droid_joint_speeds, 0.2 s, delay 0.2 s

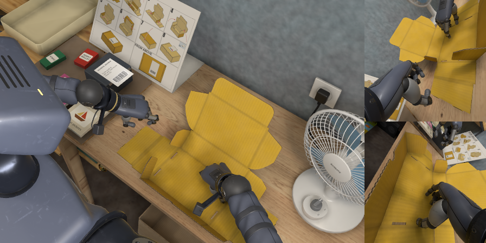R joints 43 44 -77 100 54 -38 -17, 471 -102 16, 17 -5 -98, 33 94 1, 46, tips 12 5 123, 15 89 124, 6 44 75, -10 40 66, -21 39 60. L joints 29 58 -58 116 37 -40 11, 473 183 84, 21 2 -98, -68 72 -13, 22, tips 15 -21 111, 16 -72 111, 6 -44 71, -10 -40 64, -21 -39 58. Torso joints 735. Base. Camera -30 -393 1116, 46 38 -80, 64 -77 1

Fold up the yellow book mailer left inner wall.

[0.00, 0.00, 0.00, 0.00, -0.01, 0.00, 0.01, 0.67, 0.000, 0.000, 0.000, 0.000, 0.005, 0.003, 0.000, 0.000, 0.000, 0.000, 0.000, 0.000, 0.000, 0.000, 0.000, -0.12, -0.13, -0.10, -0.39, -0.06, 0.35, -0.13, 0.65, 0.000, 0.000, 0.000, 0.000, 0.000, 0.000, 0.000, 0.000, 0.000, 0.000, 0.000, -0.007, 0.000, 0.000, -0.005, 0.001, 0.000, 0.000, 0.00]
